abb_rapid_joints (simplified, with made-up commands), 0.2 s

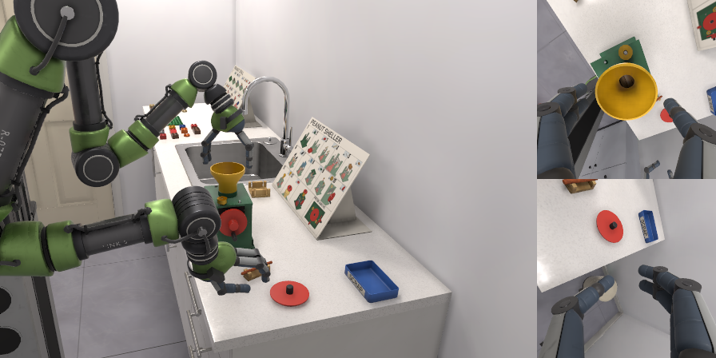R joints 0 -36 132 15 -88 5, 357 -172 152, 75 14 -65, 66 -23 72, 33, tips 0 -26 145, 12 24 146, -12 24 146. L joints 9 -7 138 25 -98 148, 410 228 263, 0 2 -100, 83 -56 -1, 105, tips 0 62 145, 12 -60 147, -12 -60 147. Torso joints 840. Base. Camera 115 -904 709, 32 86 -39, 94 -33 3
T_ROB_R: MoveAbsJ [-0.4,-35.8,132.3,14.7,-87.5,4.5], v10, fine, tool0;
T_ROB_R: g_MoveTo 33.0;
T_ROB_R: Set_thumb [0.0,-25.7,145.5];
T_ROB_R: Set_index [11.5,24.4,146.4];
T_ROB_R: Set_middle [-11.5,24.4,146.2];
T_ROB_L: MoveAbsJ [8.8,-7.4,137.7,25.2,-98.1,147.7], v10, fine, tool0;
T_ROB_L: g_MoveTo 104.6;
T_ROB_L: Set_thumb [0.0,61.6,145.4];
T_ROB_L: Set_index [11.5,-60.2,146.8];
T_ROB_L: Set_middle [-11.5,-60.2,146.9];
Set_torso [839.8];
Set_base [0.0,0.0,0.0];

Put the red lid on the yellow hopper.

T_ROB_R: Set_thumb [0.0,-26.0,145.4];
T_ROB_R: Set_index [11.5,24.4,146.5];
T_ROB_R: Set_middle [-11.5,24.2,146.1];
T_ROB_L: MoveAbsJ [8.8,-6.5,138.4,25.3,-99.7,148.4], v40, fine, tool0;
T_ROB_L: g_MoveTo 105.1;
T_ROB_L: Set_index [11.5,-59.9,146.9];
T_ROB_L: Set_middle [-11.5,-60.6,146.8];
